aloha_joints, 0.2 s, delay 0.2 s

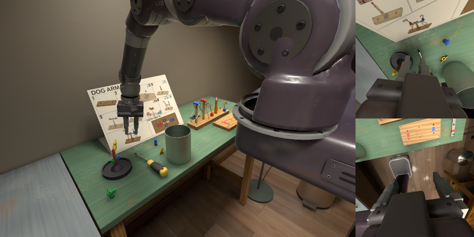R joints 26 7 11 123 0 39 -26, 331 -323 350, 0 0 -100, 0 -100 0, 94. L joints -3 67 7 68 -10 32 -22, 586 179 120, 10 9 -99, -54 -83 -13, 26. Torso joints 890. Base. Camera -14 450 466, 68 -59 -43, -67 -74 -4
[-0.057, 1.168, 0.130, 1.184, -0.172, 0.566, -0.377, 0.28, 0.460, 0.125, 0.189, 2.142, -0.005, 0.683, -0.456, 1.00, 0.890, 0.000, 0.000, 0.000]

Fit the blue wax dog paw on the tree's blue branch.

[-0.070, 1.167, 0.206, 1.208, 0.367, 0.377, -1.016, 0.28, 0.460, 0.124, 0.189, 2.142, -0.005, 0.682, -0.456, 1.00, 0.890, 0.000, 0.000, 0.000]
